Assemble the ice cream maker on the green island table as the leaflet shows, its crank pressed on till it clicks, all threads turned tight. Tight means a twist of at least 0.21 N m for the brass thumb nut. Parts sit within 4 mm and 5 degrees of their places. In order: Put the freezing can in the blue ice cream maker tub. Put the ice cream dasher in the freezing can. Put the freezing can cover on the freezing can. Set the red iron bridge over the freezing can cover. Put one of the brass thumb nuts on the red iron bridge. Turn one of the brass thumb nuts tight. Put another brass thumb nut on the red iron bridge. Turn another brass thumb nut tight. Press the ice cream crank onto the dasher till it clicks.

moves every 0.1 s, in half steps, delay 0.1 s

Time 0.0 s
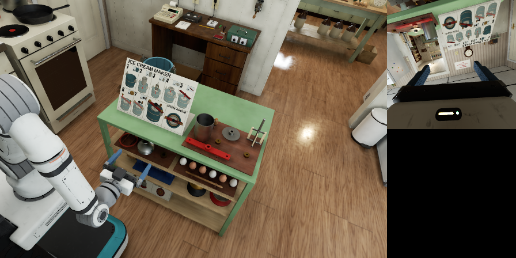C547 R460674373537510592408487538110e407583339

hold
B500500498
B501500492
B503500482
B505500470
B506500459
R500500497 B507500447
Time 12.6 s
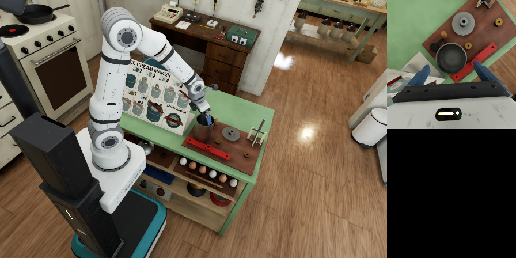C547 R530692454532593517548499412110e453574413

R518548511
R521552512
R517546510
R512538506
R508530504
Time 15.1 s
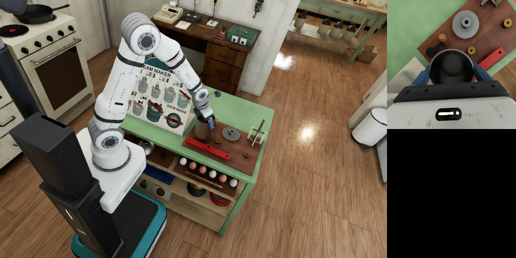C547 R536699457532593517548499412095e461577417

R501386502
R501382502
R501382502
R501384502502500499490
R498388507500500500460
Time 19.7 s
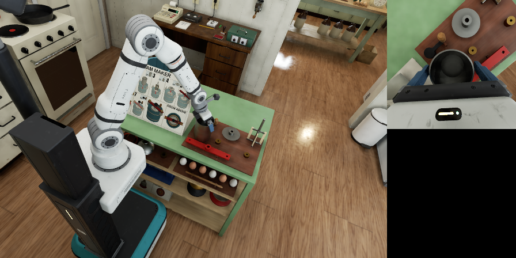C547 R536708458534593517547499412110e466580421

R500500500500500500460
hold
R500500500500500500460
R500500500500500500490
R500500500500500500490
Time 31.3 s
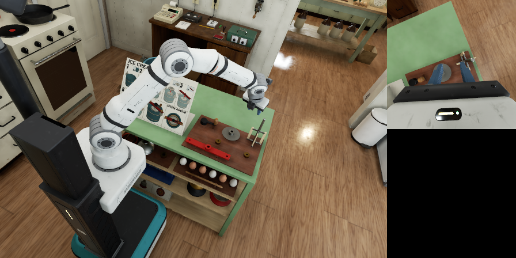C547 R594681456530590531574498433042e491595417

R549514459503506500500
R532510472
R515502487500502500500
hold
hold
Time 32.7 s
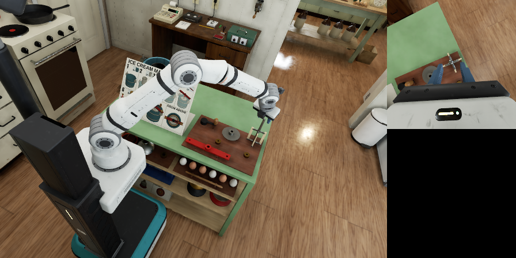C547 R604684448531590531571500430042e500602414

R515546514500502500492
R511536512
R508528511
R505518506
hold
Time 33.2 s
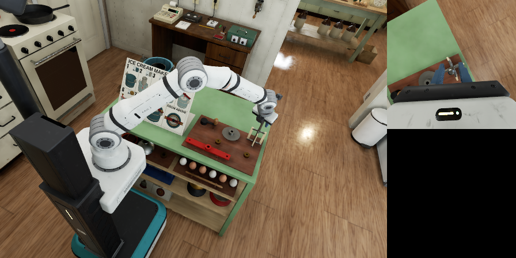C547 R608696452531590530570500429034e506609417

hold
R500498500500500500466
hold
hold
hold
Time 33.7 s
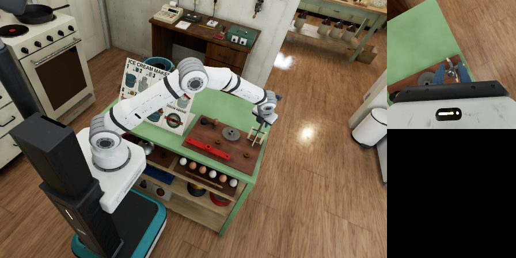C547 R608696452531590531570500429027e506609417

hold
hold
hold
hold
R497478502
R489458508
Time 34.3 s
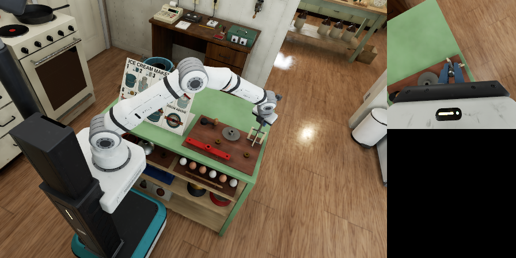C547 R608696452531590530570500429011e505609417

R466446528
R438452548
R422456562
R417458566
R416462564500500500500
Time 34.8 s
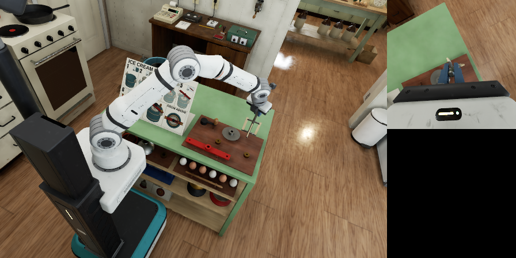C547 R595684463532590530570500429011e492597421

R417462566
R415462567
R415462567
R414464565
R414464565500498500500
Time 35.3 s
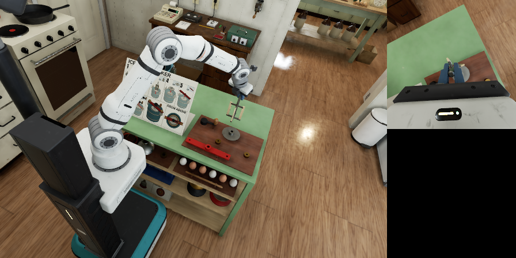C547 R575676479532590530570499429011e479588425

R415464567
R415464567
R415466567
R415466567
R415466567
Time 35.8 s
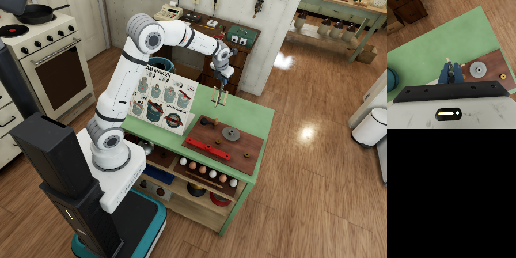C547 R553667497532590531570499429011e465582427

R414466568
R412468567
R415466567500498500500
R415468567
R414468568
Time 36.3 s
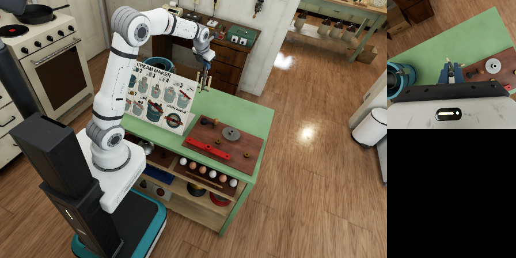C547 R531659515532590531570499429011e454579430

R414468568
R414468565
R415468567
R414470568501498502500
R414470568
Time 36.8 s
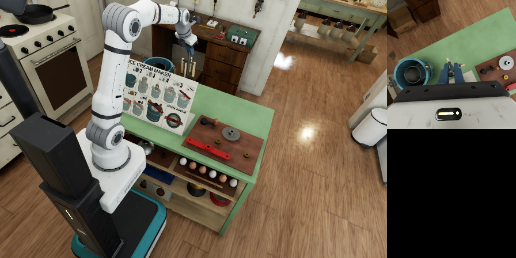C547 R509651533532590531571499429011e447579435

R414470568
R414470568
R412472567
R414474565
R415478567
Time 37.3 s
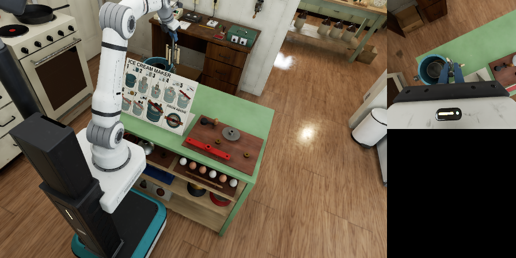C547 R486643551531590531571500430011e441582445

R418504565500498500500
R425534557
R450564537
R476576518
R494564505
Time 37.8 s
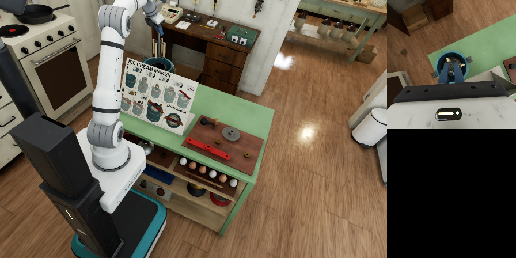C547 R467648566531590531572499430011e436588457

R497542500
R498518497
hold
hold
hold
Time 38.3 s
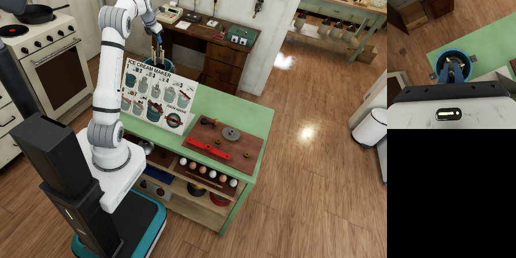C547 R466658567531590531572500430011e435590458

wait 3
R500514497
R502530496
R502538496
R502534499
R500536497
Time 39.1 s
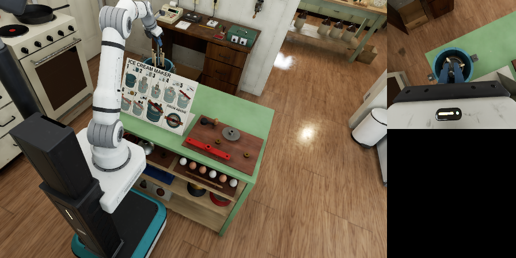C547 R466664566531590532572500430011e436590459

R500542497
R500560497
R499574498
R499582498
R499578498
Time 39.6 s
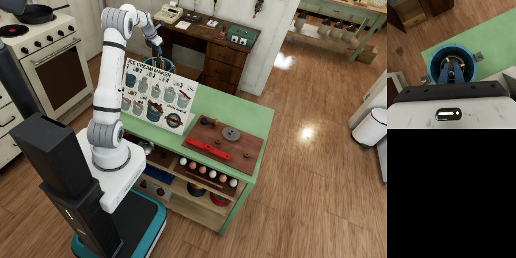C547 R467677566531590532572500430011e436593462

R500558497
R500542497
R500526497
R499522498
hold
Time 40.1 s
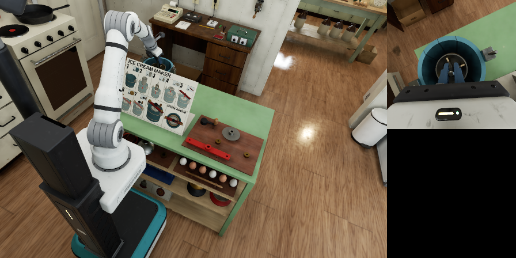C547 R467692566531590532572500430011e437597467

R499502498
hold
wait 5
R499496498
hold
hold
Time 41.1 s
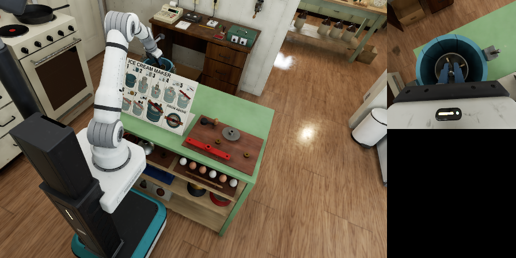C547 R467693566531590532572500430011e437597467

hold
R500500500500500500531
hold
hold
hold
hold
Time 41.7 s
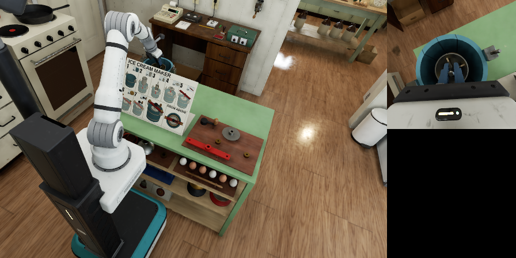C547 R467693566531590532572500430012e437597467

hold
hold
hold
hold
hold
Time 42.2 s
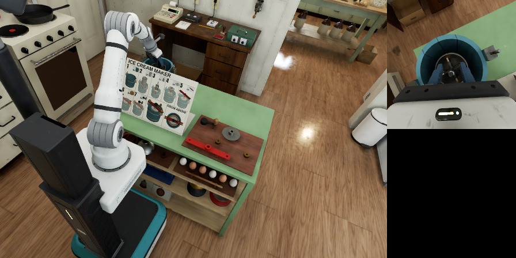C547 R466693566531590532572500430042e437597467

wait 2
R499476498
R500450497
R507422492
R515408484500502500503
R534408465501504502500
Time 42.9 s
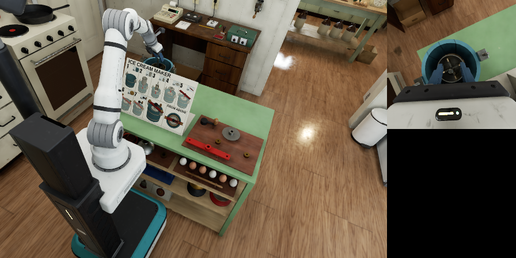C547 R468679565531590532572500430042e437592461

R551422445502506503504
R565446430502508506500
R572466422502508506500
R576476417502508506500
R576478414504508505504
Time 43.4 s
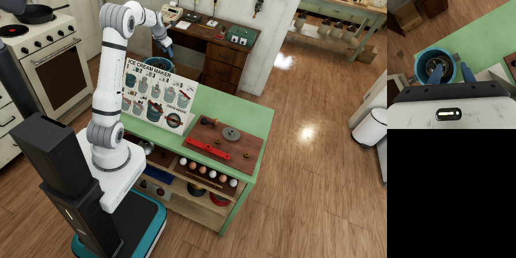C547 R484666546529590532567505426046e441582445

R576480414502508503500
R577484416501508504500
R577488416501508504500
R577490416500508503503
R576492414500508503500
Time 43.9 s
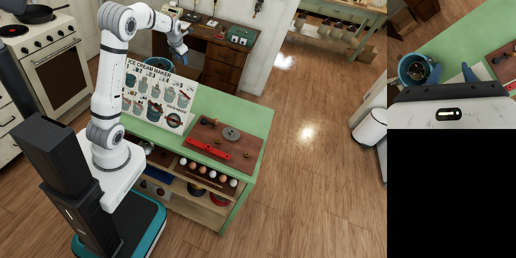C547 R504662524528591532561509422053e445577430

R576496414498510501500
R579500415498510501500
R579504415498508501500
R578506413499508498500
R578508413499510498503
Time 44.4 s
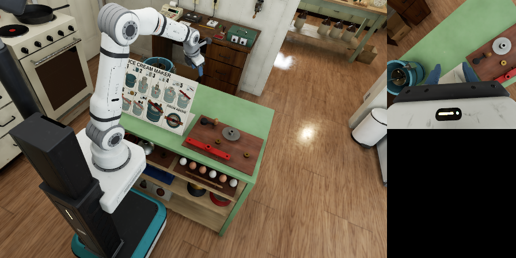C547 R524663501529591529555509417053e448575422

R578510413498510497500
R579516415496510498500
R579520415496508498500
R579522415496508498500
R577528416496510495500
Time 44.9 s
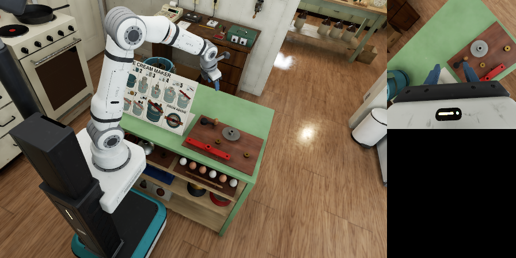C547 R542666481532591525549507413056e453575418

R575536420496510495500
R570550426496510495500
R569566435496508495500
R559582449496508495500
R549594462495506496500
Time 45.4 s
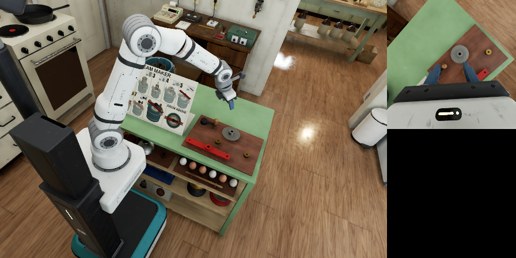C547 R561679461537591520543503410056e465579417

R536604478496506498500
R527610493498504497500
R520606500499504496500
R514592502
R508568504
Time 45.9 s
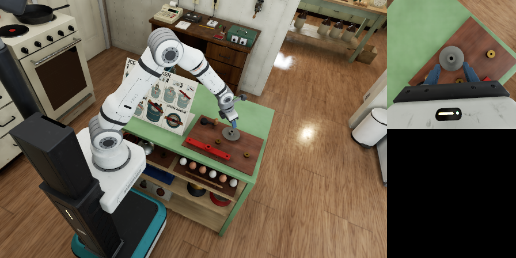C547 R570708458540590517539500408056e485591423

R504544502500502500500
R503520500
R500506500
R500500500
hold
hold
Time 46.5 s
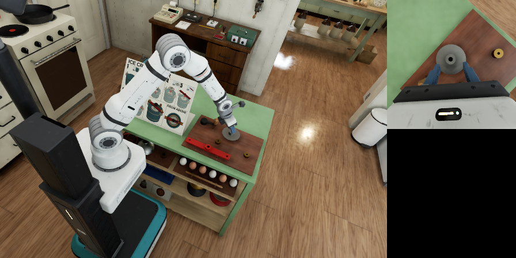C547 R570714458540590516538500408056e488594425

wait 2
R509518506
R517536510500500500496
R521546512
R520542510499500498492
R515534507
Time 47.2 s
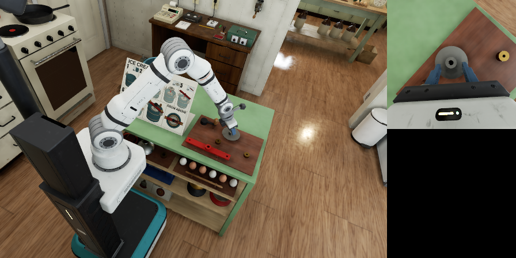C547 R574721460540590516538500408049e494601428

R511528505
R507514502
hold
R500500500
R500500500500500500460
R500500500501500502460
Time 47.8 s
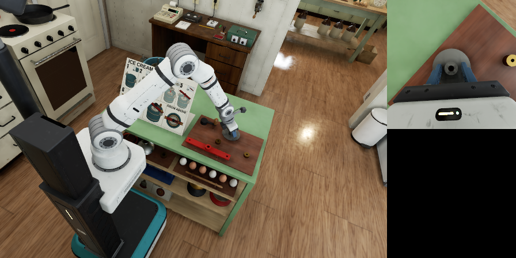C547 R576726461540590516538499407048e497603429

R500500500500500500460
R500500500500500500460
hold
hold
hold
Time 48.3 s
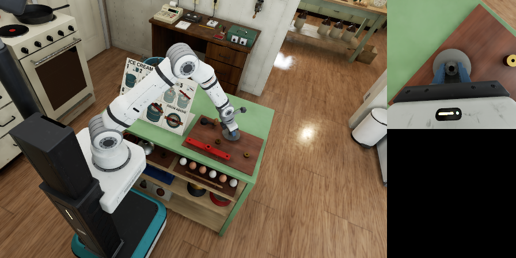C547 R576726461540590516538500408030e497604429

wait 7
R500480500
R501454502
R501422502
R500402500
R500392500
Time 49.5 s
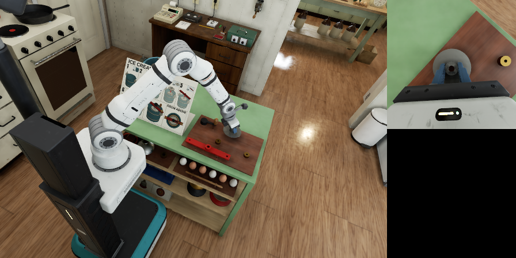C547 R576715461540590516538500407030e490596426

R500388503
R496388508500498500500
R488390514500496500500
R477394522500494500500
R468398531500492500500
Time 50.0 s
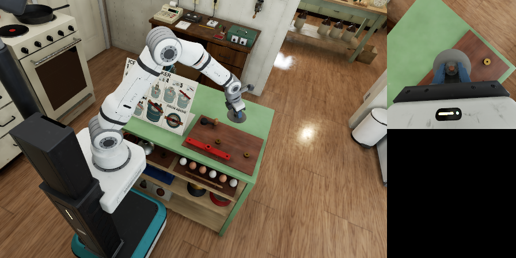C547 R574686463540590517540500408030e476586421

R456406542498488501500
R446416552500486503500
R437430559501484502500
R430442566500482500500
R425454570500480500500
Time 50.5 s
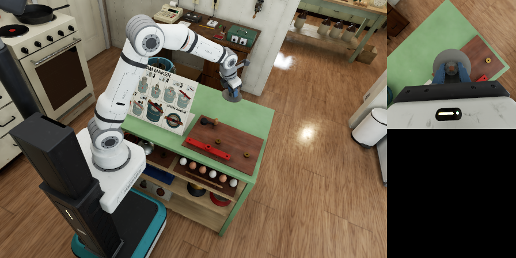C547 R563666474537591520549499413030e465580421

R423460574501480502500
R420466574501480502500
R418468575500480500500
R418472575500480500500
R418476575501480502500
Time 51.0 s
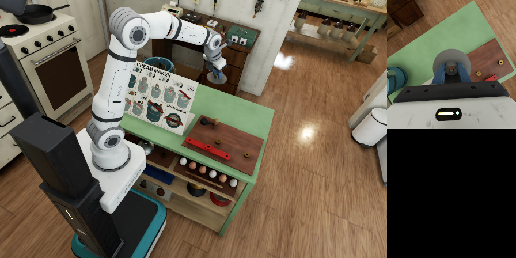C547 R540655495533591527565499424030e453576422

R418478575501480502500
R418480577500482500500
R416484579500482500500
R415488577500480500500
R417490576501480502500
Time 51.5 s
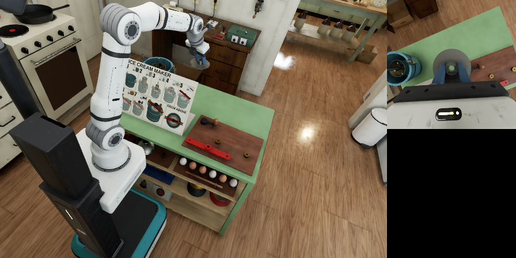C547 R521650513528591531576499434030e448576425

R417492576501482502500
R417494576501482502500
R415498577500480500500
R415500577502482499500
R415504577502482499500
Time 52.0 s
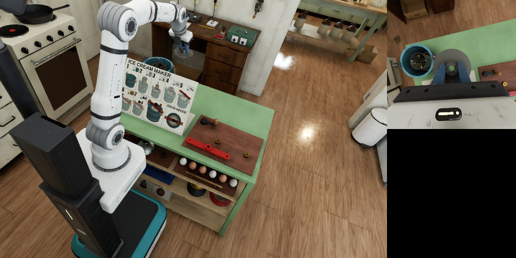C547 R499649534522591535586499448030e445577433

R416506574501482502500
R416506574501482502500
R417508576501482502500
R418510575502482499500
R427518566502480499500
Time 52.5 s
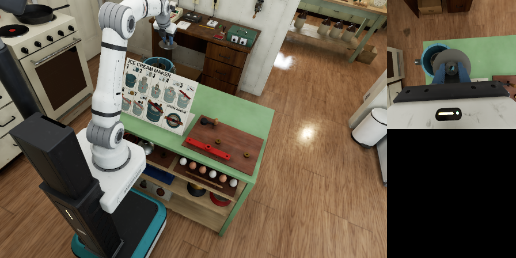C547 R477650554516591539593499463030e441582444

R439526552503480500500
R465530530503484500500
R487528512503488500500
R497518500
R500506497500496500500
